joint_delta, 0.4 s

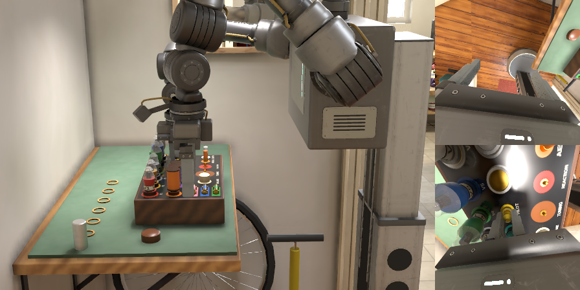R joints 99 31 -116 118 -67 -3 -94, 446 -219 116, 1 -1 -100, -100 1 -1, 17. L joints 140 -13 137 134 37 18 162, 386 359 273, 0 0 -100, 0 -100 0, 110. Torso joints 805. Base. Camera 336 1381 644, 0 -96 -29, -100 1 -2

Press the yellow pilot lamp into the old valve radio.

R502498501502497505504514 L502500499500500502500500 B500500500
